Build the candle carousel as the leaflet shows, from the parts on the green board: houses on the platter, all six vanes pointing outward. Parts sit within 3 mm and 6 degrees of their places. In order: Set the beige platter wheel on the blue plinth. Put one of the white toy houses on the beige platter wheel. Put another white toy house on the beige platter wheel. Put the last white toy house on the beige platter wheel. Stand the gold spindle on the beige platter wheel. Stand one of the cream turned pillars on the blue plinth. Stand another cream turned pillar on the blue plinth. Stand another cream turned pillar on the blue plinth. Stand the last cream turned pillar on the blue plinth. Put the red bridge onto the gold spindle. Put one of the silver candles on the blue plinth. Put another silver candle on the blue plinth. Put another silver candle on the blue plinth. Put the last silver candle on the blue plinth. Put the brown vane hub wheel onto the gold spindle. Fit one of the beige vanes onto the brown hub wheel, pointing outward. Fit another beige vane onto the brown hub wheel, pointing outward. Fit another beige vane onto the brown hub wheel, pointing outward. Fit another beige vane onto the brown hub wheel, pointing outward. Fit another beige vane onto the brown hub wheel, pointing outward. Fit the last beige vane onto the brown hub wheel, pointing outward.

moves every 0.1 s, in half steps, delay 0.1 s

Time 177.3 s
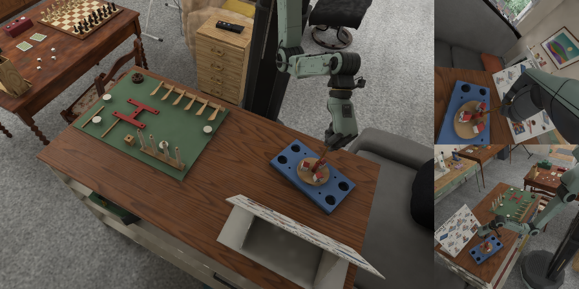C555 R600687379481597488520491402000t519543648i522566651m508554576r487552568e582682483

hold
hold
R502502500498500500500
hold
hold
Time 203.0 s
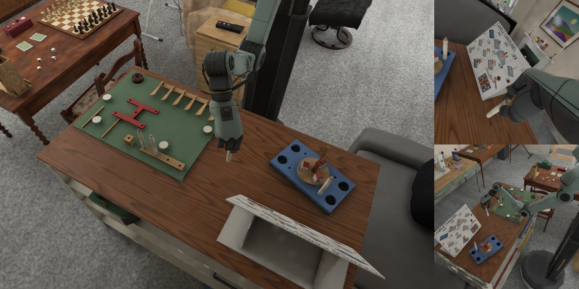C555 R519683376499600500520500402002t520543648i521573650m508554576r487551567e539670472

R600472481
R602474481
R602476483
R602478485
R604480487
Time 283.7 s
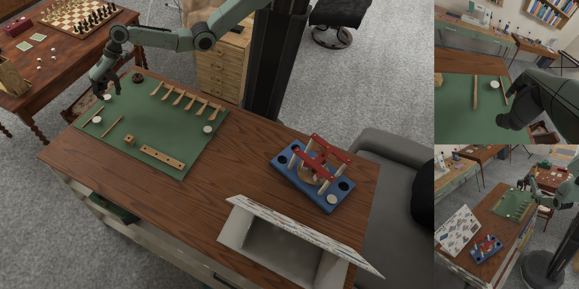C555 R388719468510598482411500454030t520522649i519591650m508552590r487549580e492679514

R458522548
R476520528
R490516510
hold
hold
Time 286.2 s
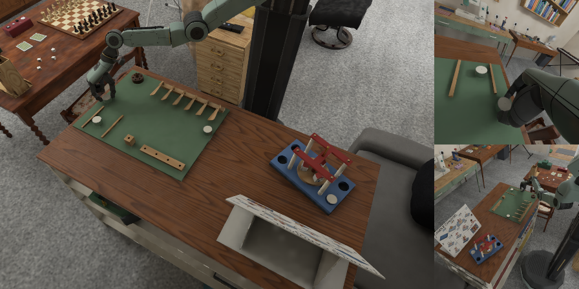C555 R380733477510598481411500455019t520530649i520584650m508552590r487549580e484670519

Rt500506498i500494498m500500496r500500496
hold
Rt501508498i501493499m500500496r500500496
Rm500500496r500500497
Rm500500496r500500497
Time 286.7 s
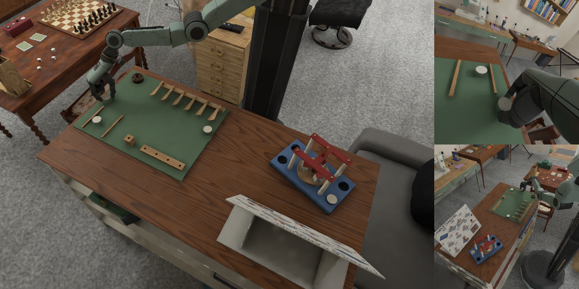C555 R380733477510598481411500455018t520531648i520583650m508553585r487549575e484670519

Rt500507499m500500496r500500497
Rm500500496r500501497
R502496500
R504486498t501507499m500501497r500501498
R510476496
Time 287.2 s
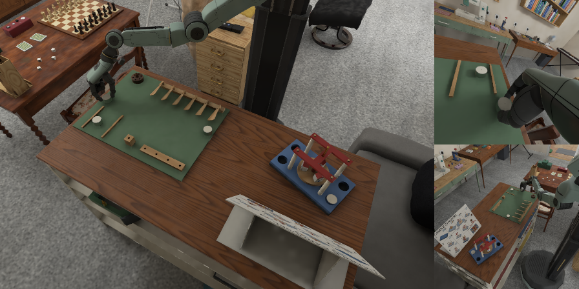C555 R380732477510598481411500455018t519531649i520583650m508553579r487550571e484671519

R528474488r500501498
R546478480
R560478475
R568478471500498500500
R576480469
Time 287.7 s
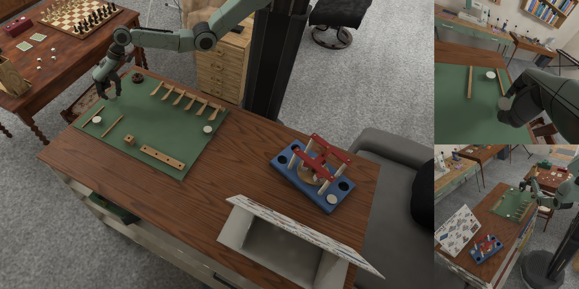C555 R391725473509598481411499455018t520531649i520583650m508554578r487551569e493682518

R584478463500498498500
R592478459500496498500
R596478455
R596478455
R596480455500496496500
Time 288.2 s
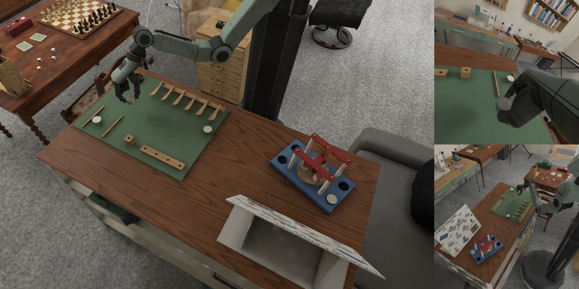C555 R415719463508598481411499454018t520531649i520583650m508554578r487551569e510696515

R596482455
R596486455
R596490453
R598496451500496498500
R598500451
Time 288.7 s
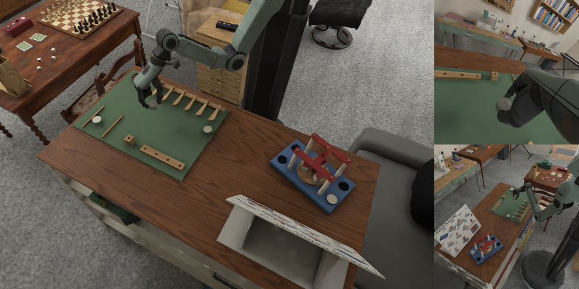C555 R442715450509598481412499452018t520531649i520583650m508554578r487551569e526705512

R598502453
R596502453
R596504453500498498500
R598504455
R598504455500498498500
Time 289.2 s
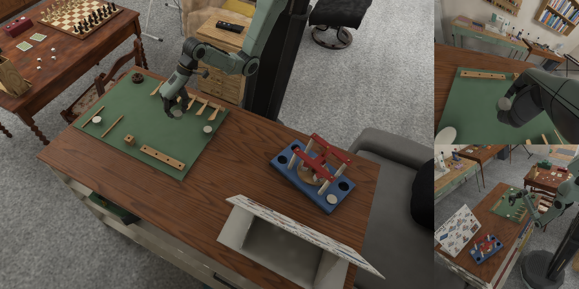C555 R469716438510598482413499451018t520531649i520583650m508554578r487551569e541710511

R596504455
R596506457500498498500
R598506457
R598506457500498498500
R598506457
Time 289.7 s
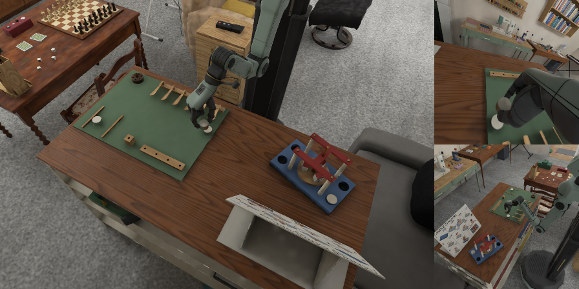C555 R496717426510598482413500450018t520531649i520583650m508554578r487551569e553713512

R596506457500498500500
R596506457
R598506457500498498500
R598506457
R596506457500498498500
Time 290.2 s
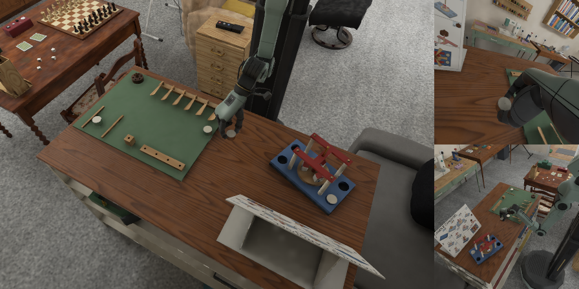C555 R523719414510598482414500450018t520531649i520583650m508554578r487551569e561714511

R598506457500496498500
R598506457
R598506459
R596508459
R592508459
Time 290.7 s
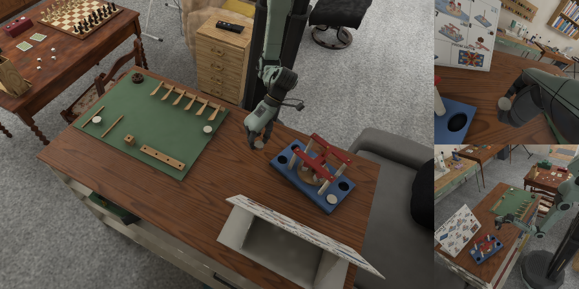C555 R551721403511598483414500448018t520531649i520583650m508554578r487551569e568713505

R582506465
R570508471
R554512479
R538514484
R520516492
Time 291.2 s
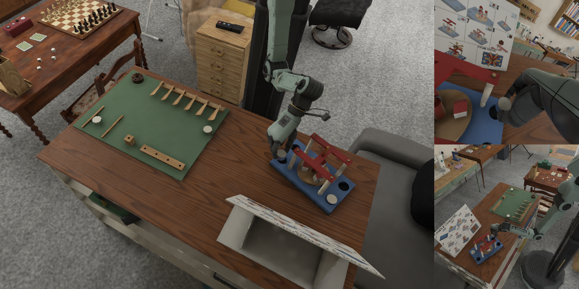C555 R570724395511598483414500448018t520531649i520583650m508554578r487551569e574710498

R506516498500498500500
R500510500
hold
hold
R500500500
R500502502498500498500
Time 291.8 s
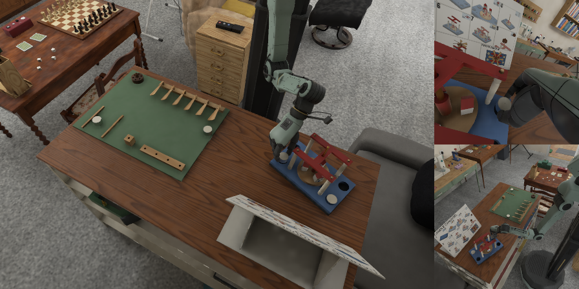C555 R572726394511598483415500448018t520531649i520583650m508554578r487551569e575710499

R502504502
R502504504
R502502504500500498500
R502502502
R500502500
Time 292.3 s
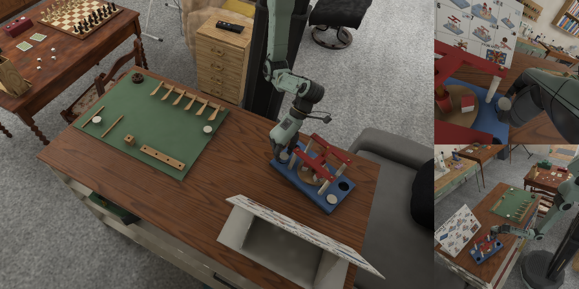C555 R572727395512598482415501447018t520531649i520583650m508554578r487551569e575711500

R500504500
R500506500
R500508500
R500508500
R500508500
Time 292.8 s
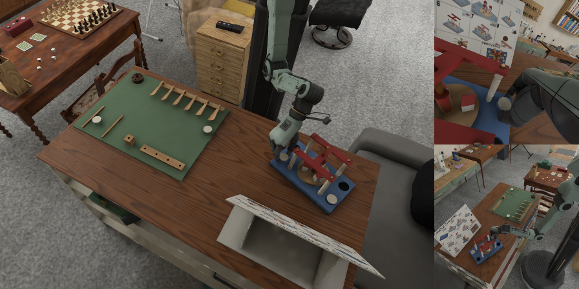C555 R572729395513598482415501447018t520531649i520583650m508554578r487551569e574711501

R500508500
hold
hold
Rt501505499i500494499
Rt500502500i500498500
Rt500499500i500501500
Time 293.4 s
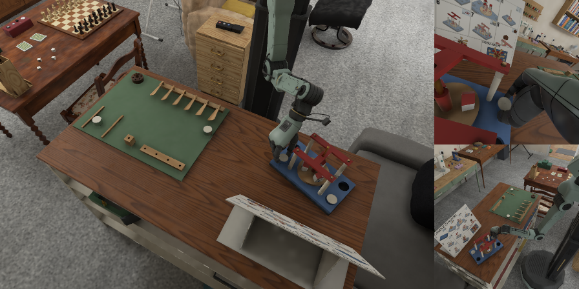C555 R572730395513598482415501447018t520531649i520583650m508554578r487551569e574711501

hold
Ri500501500
Rt500499500i500502500
Rt500497500i500504500
Rt500495500i500506500
